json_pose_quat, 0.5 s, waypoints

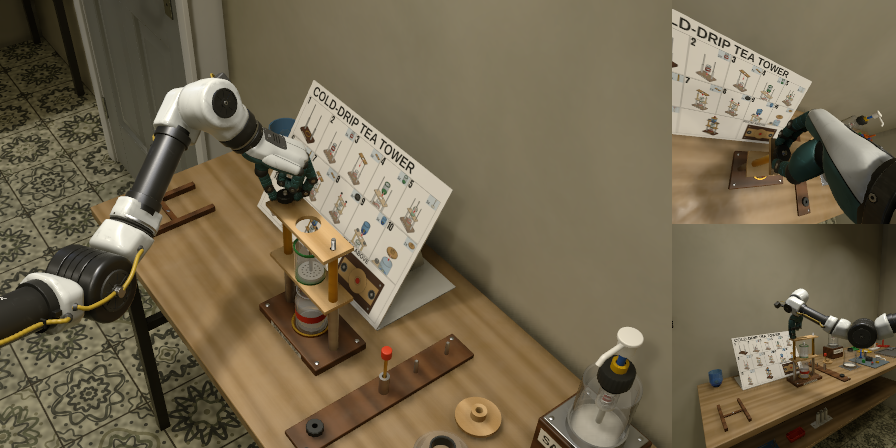R 613 -474 277, 1 0 -100, 38 -93 0, 20, tips 14 28 124, 24 60 125, 7 66 126, -10 43 56, -22 42 51. Base. Camera -387 -773 1148, 72 15 -67, 21 -98 0
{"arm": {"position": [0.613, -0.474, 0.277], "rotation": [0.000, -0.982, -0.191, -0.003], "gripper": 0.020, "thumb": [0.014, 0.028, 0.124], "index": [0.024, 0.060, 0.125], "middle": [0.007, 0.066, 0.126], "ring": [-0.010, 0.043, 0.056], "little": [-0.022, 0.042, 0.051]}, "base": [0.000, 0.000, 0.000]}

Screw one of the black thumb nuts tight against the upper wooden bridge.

{"arm": {"position": [0.612, -0.475, 0.278], "rotation": [0.001, -0.977, -0.211, -0.005], "gripper": 0.005, "thumb": [0.023, 0.056, 0.114], "index": [0.022, 0.050, 0.121], "middle": [0.005, 0.049, 0.119]}}
